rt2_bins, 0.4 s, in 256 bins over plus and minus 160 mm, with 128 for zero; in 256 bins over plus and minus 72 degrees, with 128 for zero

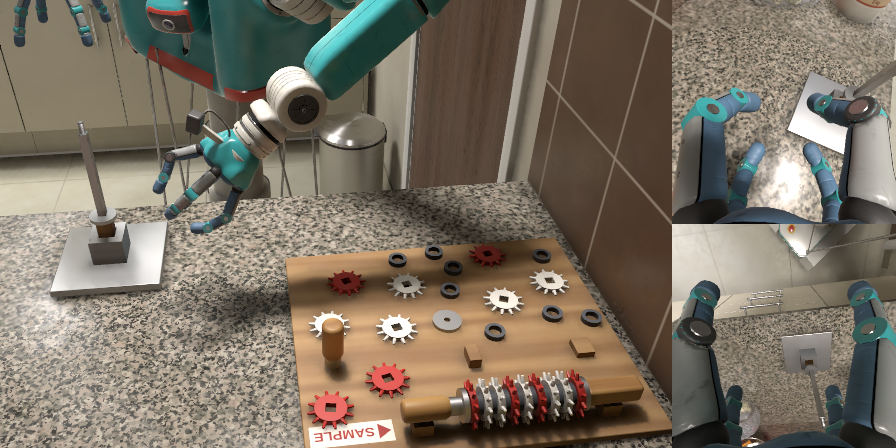R 349 60 1178, 0 0 -100, 0 100 0, 126, tips 0 -73 123, 72 0 123, 0 72 123, -72 0 123. L 407 427 1040, 72 -34 -61, 25 -69 68, 57, tips 0 35 123, 35 0 123, 0 -35 123, -35 0 123. Base. Camera 801 1115 1568, -57 -57 -59, -70 71 0

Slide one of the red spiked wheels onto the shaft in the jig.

0 128 128 128 128 128 128 0 128 128 128 128 128 128 128 128 128 128 128 128 70 198 69 143 175 162 140 128 128 128 128 128 128 128 128 128 128 128 128 128 128 128
